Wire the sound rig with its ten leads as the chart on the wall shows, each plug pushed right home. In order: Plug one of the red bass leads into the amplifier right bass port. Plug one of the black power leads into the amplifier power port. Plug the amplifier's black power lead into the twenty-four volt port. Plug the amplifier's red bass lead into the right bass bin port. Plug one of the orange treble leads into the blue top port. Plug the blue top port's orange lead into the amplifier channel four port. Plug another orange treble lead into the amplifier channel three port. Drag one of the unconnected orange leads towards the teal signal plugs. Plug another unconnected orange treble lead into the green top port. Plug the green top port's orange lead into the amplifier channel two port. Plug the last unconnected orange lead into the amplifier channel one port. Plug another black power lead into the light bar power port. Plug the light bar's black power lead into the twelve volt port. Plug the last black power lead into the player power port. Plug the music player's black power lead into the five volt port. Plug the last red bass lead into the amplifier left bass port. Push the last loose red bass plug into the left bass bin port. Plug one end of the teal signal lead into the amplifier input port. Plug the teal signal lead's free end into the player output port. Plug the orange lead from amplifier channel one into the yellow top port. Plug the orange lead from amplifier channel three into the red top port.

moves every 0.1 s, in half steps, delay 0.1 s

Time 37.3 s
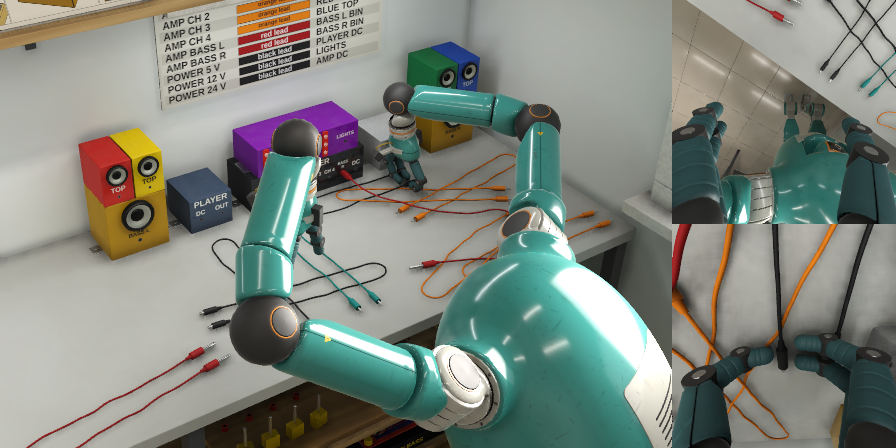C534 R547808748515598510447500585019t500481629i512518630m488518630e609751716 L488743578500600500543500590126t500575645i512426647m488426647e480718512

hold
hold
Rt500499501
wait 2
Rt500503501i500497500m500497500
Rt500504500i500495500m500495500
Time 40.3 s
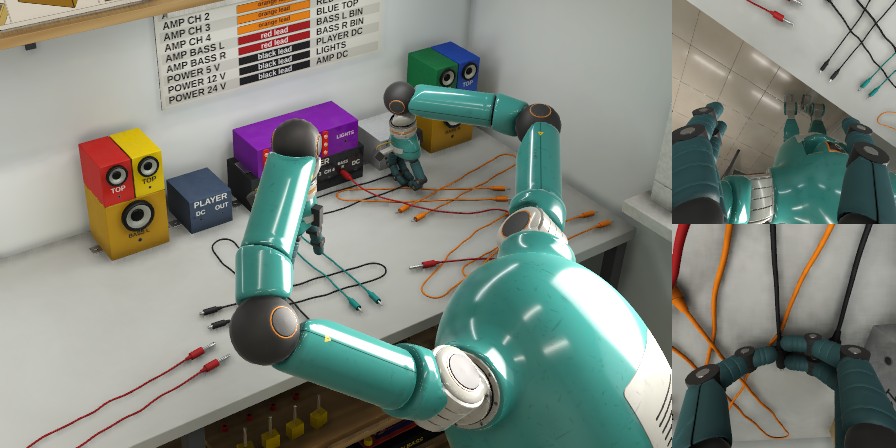C534 R547807748515598510447500585004t500485630i512505630m488507631e609751716 L488743578500600500543500590126t500575645i512426647m488426647e480718512

hold
Ri500491495m500489494
Rt500509495i500496497m500493496
Rt500502498i500505499m500503498
Rt500497500i500512500m500509499
Rt500495500i500513500m500511499
Rt500494501i500510501m500509501
Rm500504501
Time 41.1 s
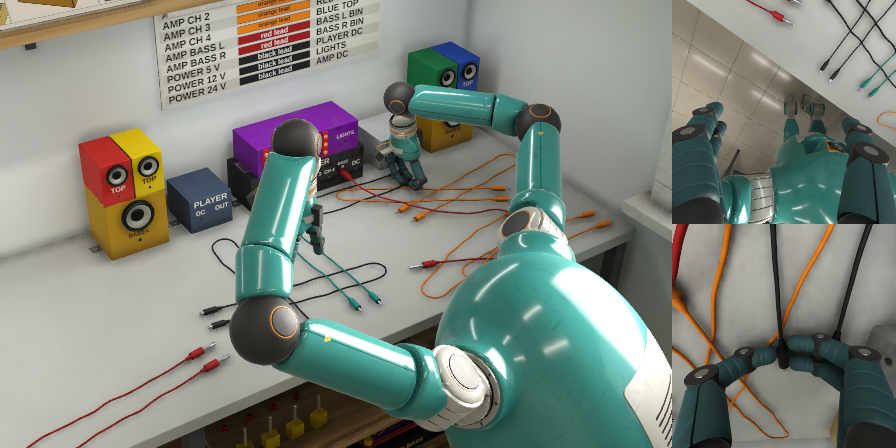C534 R547808748515598510447500585016t500483629i512516630m488516630e609751716 L488743578500600500543500590126t500575645i512426647m488426647e480718512

Ri500501500
R500498500
R500474500
R500446500
R500432500t500501500
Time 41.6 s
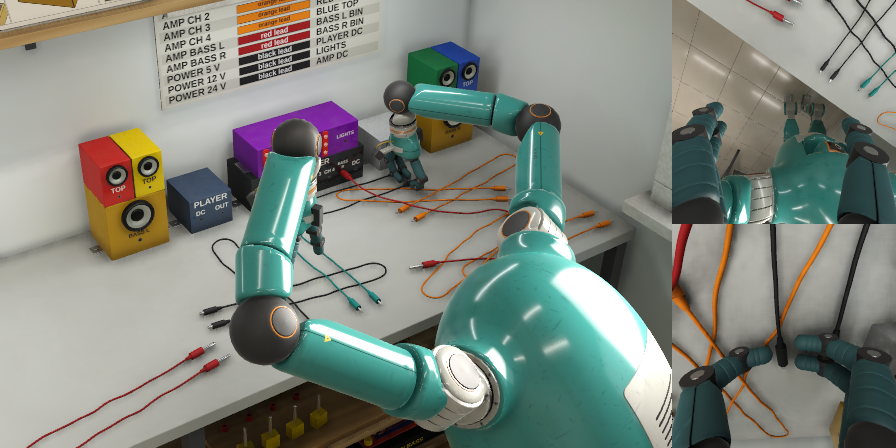C534 R547806748515598510447500585021t500480630i512518631m488518631e609750716 L488743578500600500543500590126t500575645i512426647m488426647e480718512

R502434500
R502460500
R500486500
hold
hold
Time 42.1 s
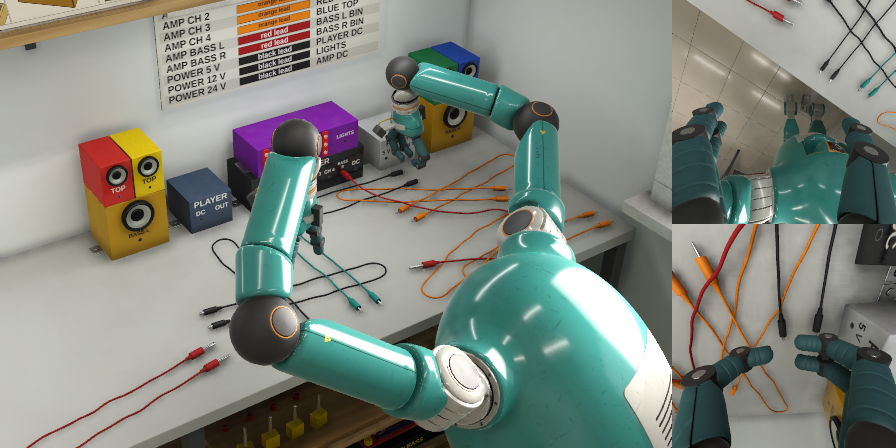C534 R547793748515598509447500585020t500481630i512518630m488518631e608749716 L488743578500600500543500590126t500575645i512426647m488426647e480718512

R509520504500498500500
R518542508500496500500
R523550509500496500500
R521546510500496500500
R513544505
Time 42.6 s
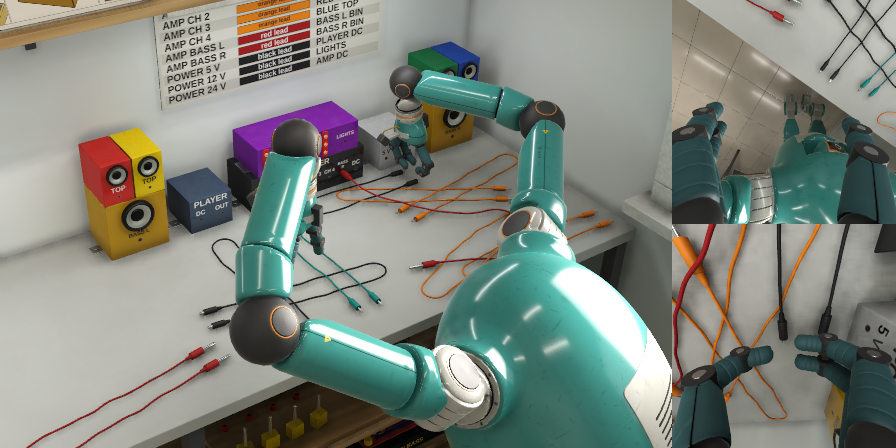C534 R550800749515598510445500583020t500481630i512518630m488518631e611748715 L488743578500600500543500590126t500575645i512426647m488426647e480718512

R504538501500498500500
R500526500
R498512500
R495504497
R490504494
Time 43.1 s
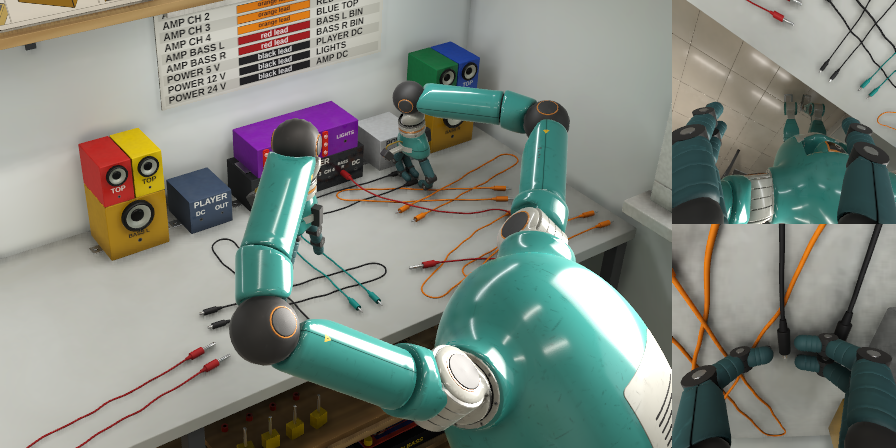C534 R552808750515598510444500583020t500481630i512518630m488518631e612748714 L488743578500600500543500590126t500575645i512426647m488426647e480718512

R486502491i500501501
R485502489i500501502
R486502491
R486502491
R486502491i500502502
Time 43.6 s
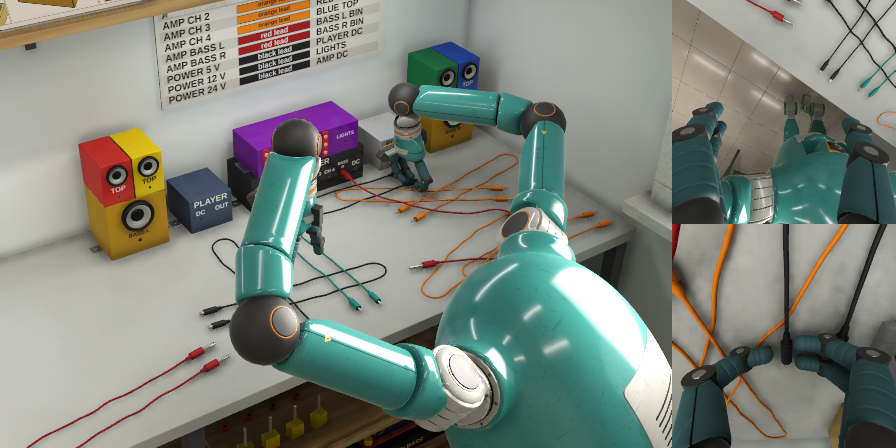C534 R549808748514598510444500583020t500481630i512517630m488518631e611749715 L488743578500600500543500590126t500575645i512426647m488426647e480718512

R488504490
R495504497i500503502
R502506502
Ri500503503
hold
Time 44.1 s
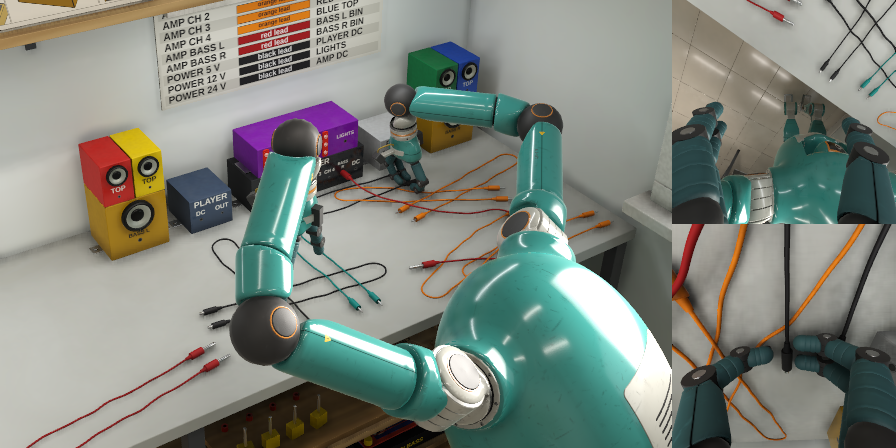C534 R547808747514598510443499582019t500481630i512517630m488518631e610750716 L488743578500600500543500590126t500575645i512426647m488426647e480718512

Ri500504503
hold
R503506503
R505504505t500501500i500504504
R507502505t500505500i500499503m500496500
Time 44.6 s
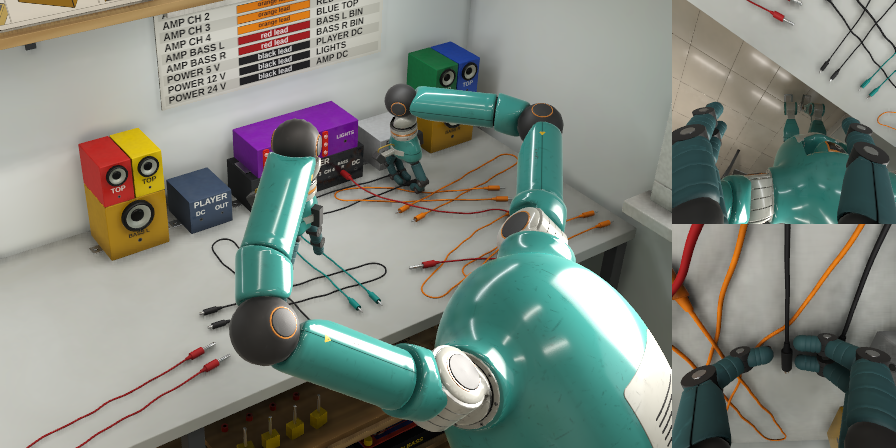C534 R547808747514598510443500582019t500481629i512517630m488518631e610750715 L488743578500600500543500590126t500575645i512426647m488426647e480718512

R507502505i500496501m500495500
Rt500504500i500495500m500495500
Rt500503500i500495500m500495500
R502502502t500503500i500495500m500495500
Rt500503500i500496501m500495500
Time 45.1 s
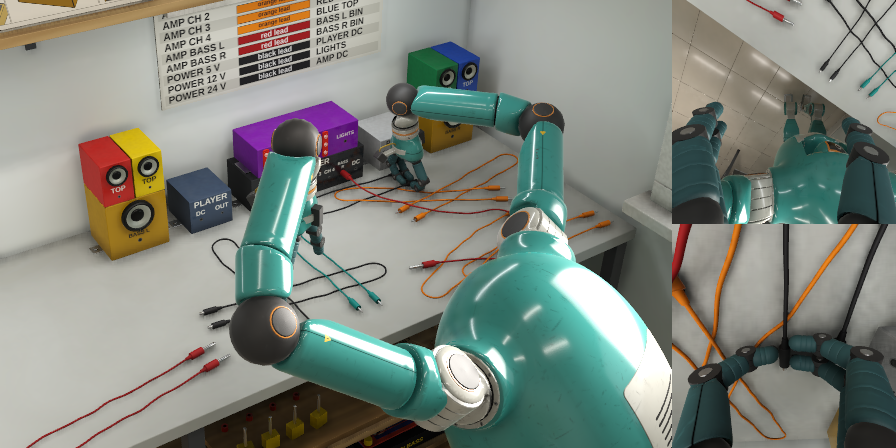C534 R548808748514598510443500582009t500486630i512512630m488512631e610750715 L488743578500600500543500590126t500575645i512426647m488426647e480718512

Rt500499500i500496501m500499500
Rt500504497i500497499m500496498
Rt500509493i500494496m500493495
Rt500514491i500491494m500489493
Rt500512492m500490494
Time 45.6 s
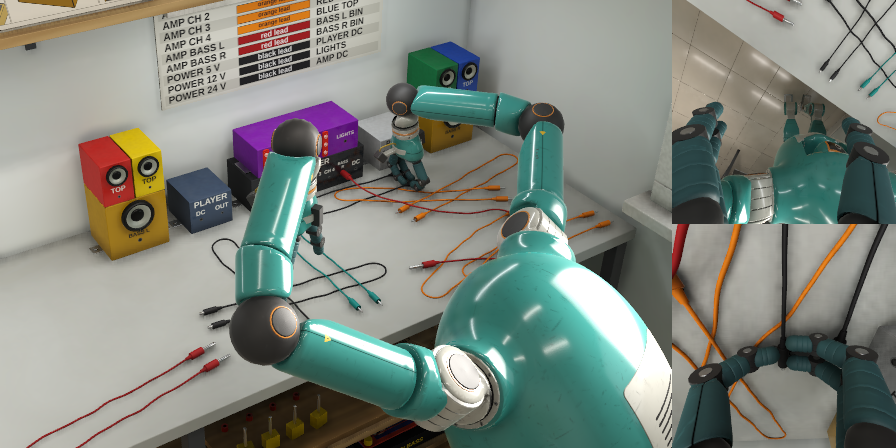C534 R548808748515598510444500583005t500488629i512509630m488510630e610750715 L488743578500600500543500590126t500575645i512426647m488426647e480718512

Rt500513492i500490495m500489494
hold
hold
hold
R502474500
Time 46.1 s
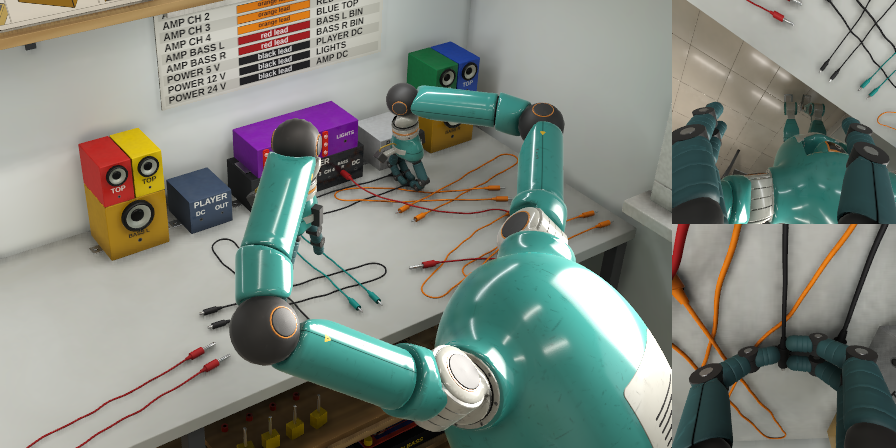C534 R548808748515598510444500583004t500488629i512509630m488510630e610750715 L488743578500600500543500590126t500575645i512426647m488426647e480718512

R500444498500498500500
R494420493502484502500t500512493
R491416486502468502500t500510494i500493496m500491496
R485440479502450502500
R482470473505436503500
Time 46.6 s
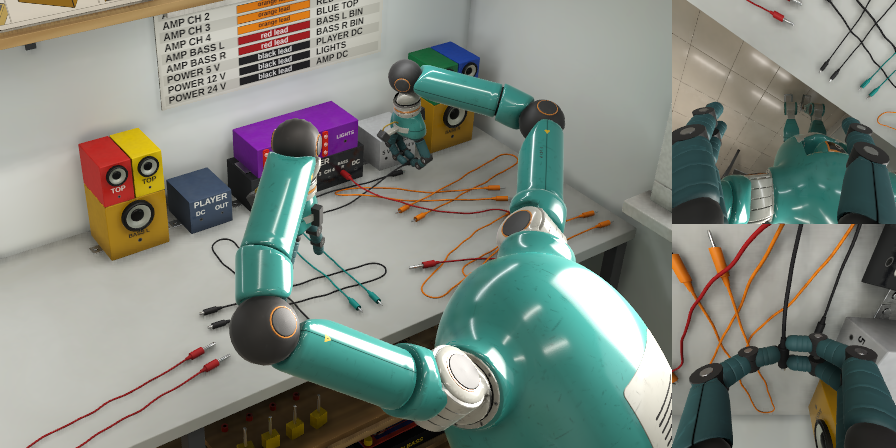C534 R546790745510598514426498567004t500488629i512509630m488510631e611747715 L488743578500600500543500590126t500575645i512426647m488426647e480718512

R479490470505432505500i500492496m500490495
R479496470503432505500t500512493i500491495m500489494
R478496472501430506500t500513492i500490494m500488494
R478496472499430506500t500514491i500489494m500488493
R480496472499430506500m500487493
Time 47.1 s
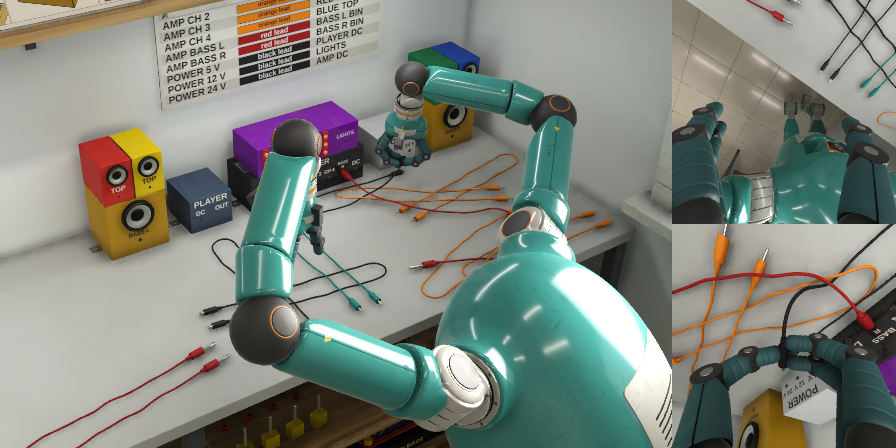C534 R540788737494598518401492508004t500488629i512509630m488510631e616743712 L488743578500600500543500590126t500575645i512426647m488426647e480718512

R480496472499430506500
R476498475499430506500
R473504481497434505500
R464524506497444505500t500513492i500490494m500488494
R455544530499458504500t500510494i500492495m500490495
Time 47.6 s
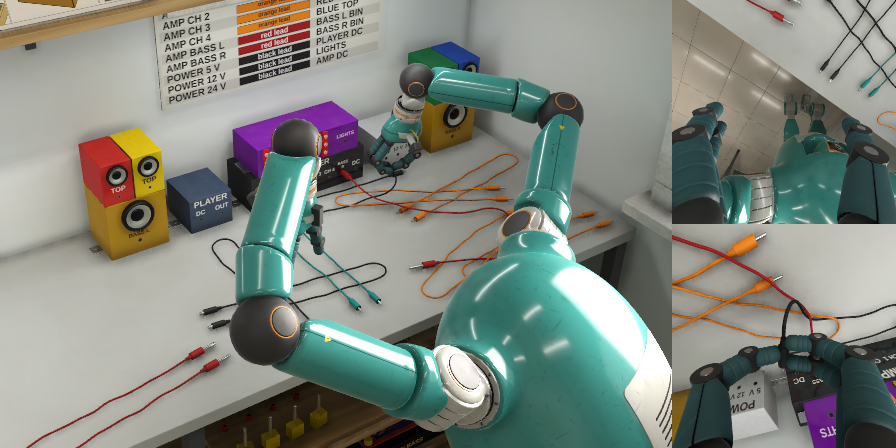C534 R532790732480598508415487450004t500488629i512509631m488510631e617743712 L488743578500600500543500590126t500575645i512426647m488426647e480718512

R461554537498476502500
R473554535t500511493i500491495
R485540524t500512493m500489494
R491524514
R495512507t500512492i500490494
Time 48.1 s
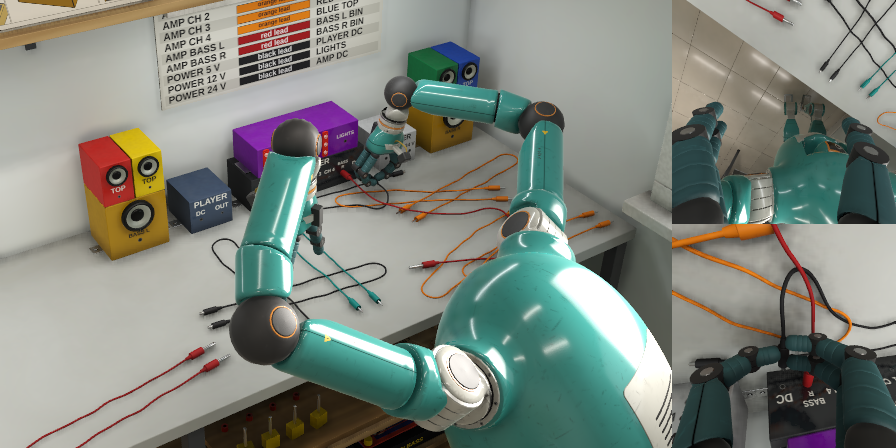C534 R525802740479598505420486441004t500488630i512509631m488510631e610750715 L488743578500600500543500590126t500575645i512426647m488426647e480718512

hold
hold
Rt500511493i500491495m500490494
Rm500490495
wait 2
R498498502
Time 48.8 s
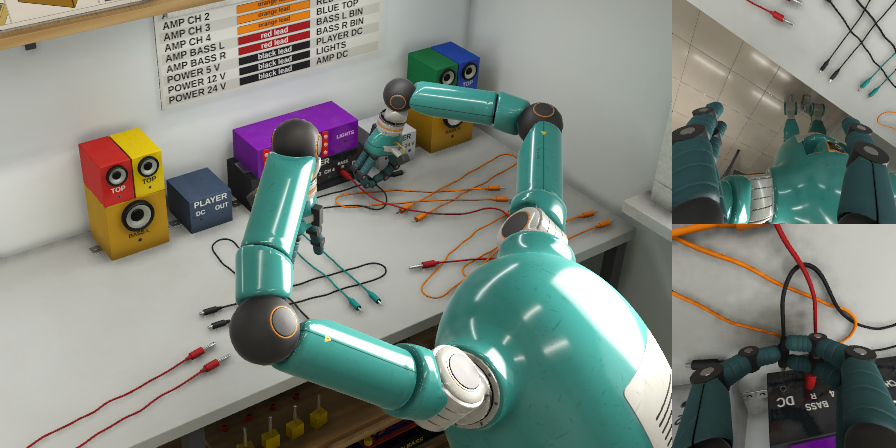C534 R525802740479598505420486441004t500488630i512509631m488510631e610750715 L488743578500600500543500590126t500575645i512426647m488426647e480718512

R495498507
R494500510
R494500510
R494498510
R494498510
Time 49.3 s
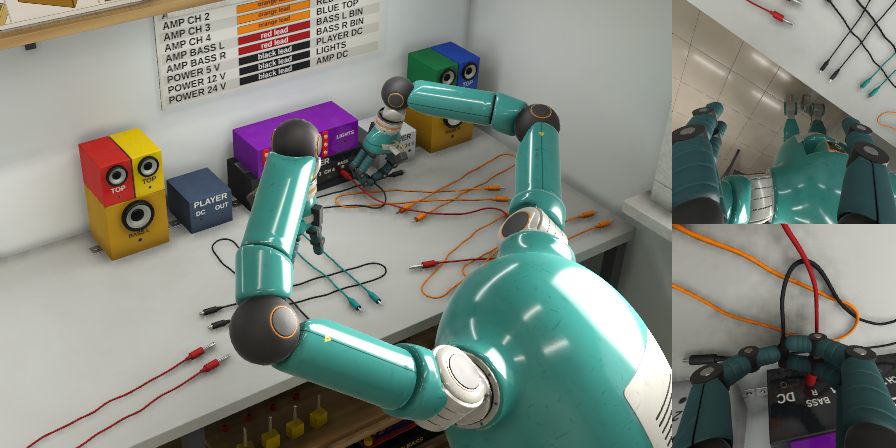C534 R524802742479598505420486441004t500488630i512509631m488510631e608751716 L488743578500600500543500590126t500575645i512426647m488426647e480718512

R494498511502500500500
R494498510
R494500510
R494500510
R494498510e492496500
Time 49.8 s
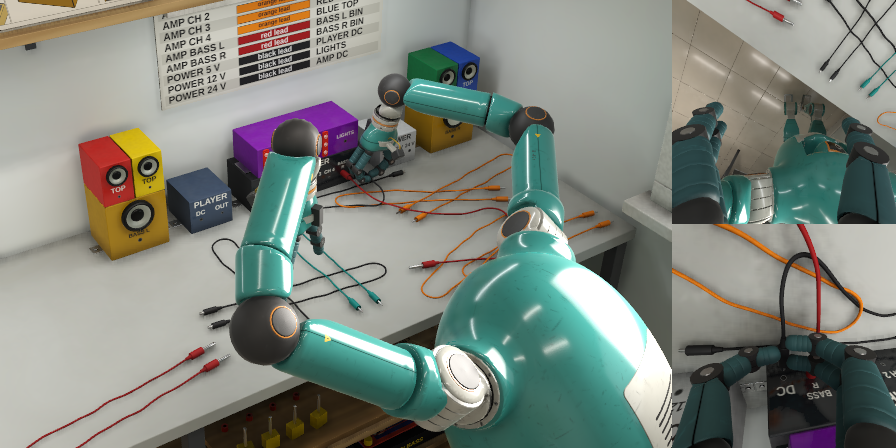C534 R523802744479598506420486441004t500488630i512509631m488510631e606753717 L488743578500600500543500590126t500575645i512426647m488426647e480718512

R492498510e494496499
R494498510500500502500e494502501
R496502509
R494504510
R492504508
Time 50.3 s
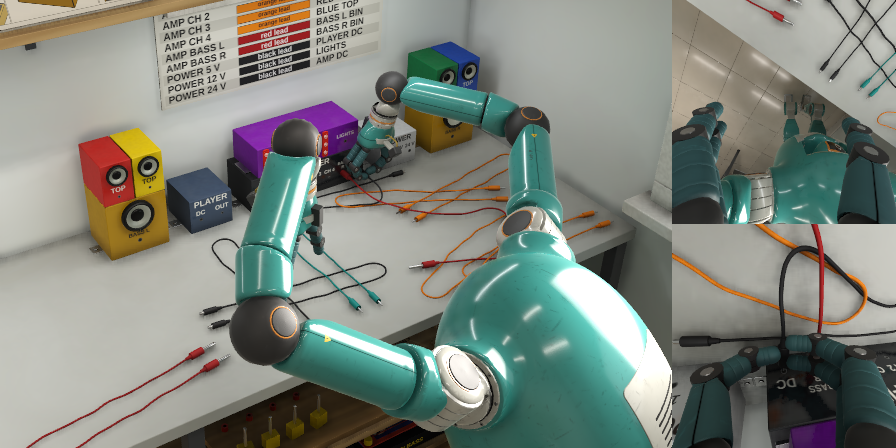C534 R521802747478597506421486441004t500488630i512509631m488510631e604753717 L488743578500600500543500590126t500575645i512426647m488426647e480718512

R493502508
R496498509
Rt500513492i500490494m500488493
Rt500514491i500489494m500487493
Ri500488493m500487492
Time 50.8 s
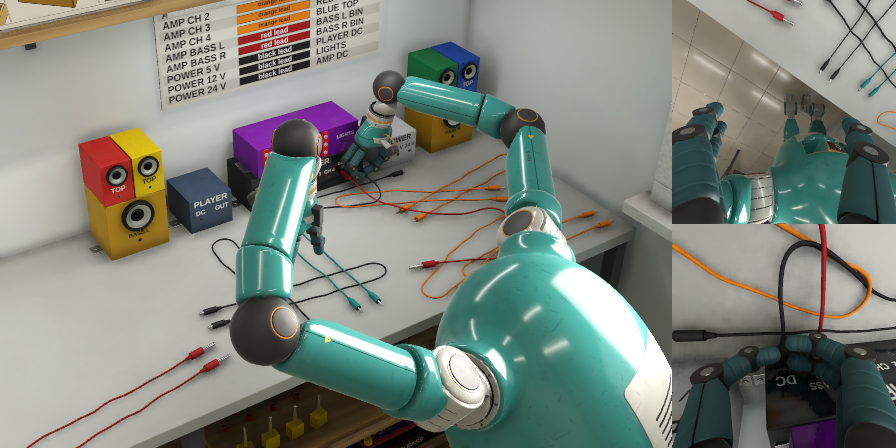C534 R520802748479598506421486441004t500488630i512509631m488510631e602754718 L488743578500600500543500590126t500575645i512426647m488426647e480718512

Rt500514490
hold
hold
hold
hold
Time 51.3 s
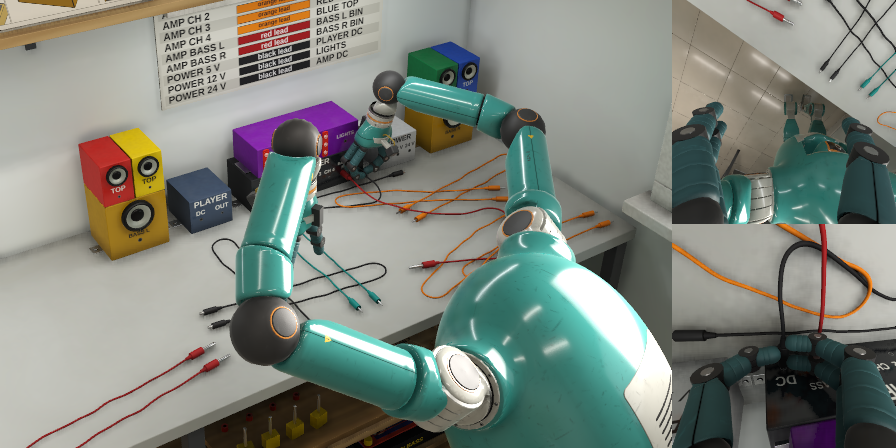C534 R520802748479597506421486441004t500488630i512509631m488510631e602754718 L488743578500600500543500590126t500575645i512426647m488426647e480718512

R495498507
R494498511502500502500
R493498514505500503500
R491498514505500503500
R489498517505500503500
